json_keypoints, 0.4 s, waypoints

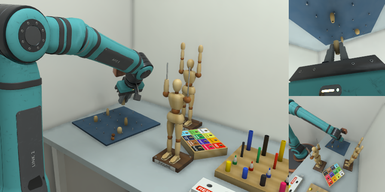R 641 221 118, 15 56 -82, -97 26 0, 17. Camera -200 -627 577, 71 61 -34, 66 -75 2
{"arm": {"points": [623.6, 154.1, 216.4, 659.2, 216.4, 118.4, 623.7, 225.8, 118.5]}}

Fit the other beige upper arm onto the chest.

{"arm": {"points": [632.6, 34.7, 315.9, 659.7, 98.6, 217.5, 640.3, 103.6, 217.5]}}
